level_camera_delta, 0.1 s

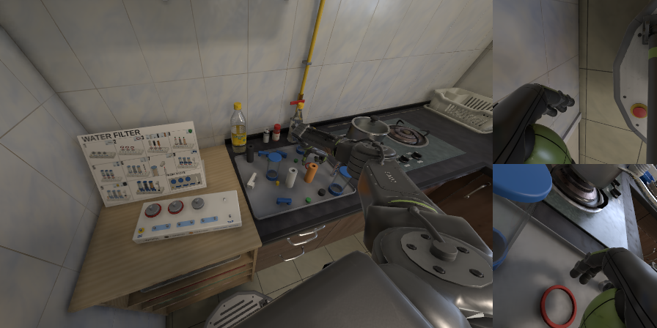R 333 581 595, 4 100 -4, 98 -3 18, 72, tips 15 3 124, 24 90 126, 6 90 125, -10 40 66, -21 39 59. L -236 956 -185, 54 61 -59, 69 -71 -10, 96, tips 15 12 123, 21 -106 124, 4 -106 125, -13 -107 122, -28 -104 102. Base. Head -25 45. Camera 1443, 0 71 71, 100 0 0

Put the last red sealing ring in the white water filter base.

R500501500500500499499t500500500i500500500m500500500r500500500l500500500 L500500500 B500500500 E501500
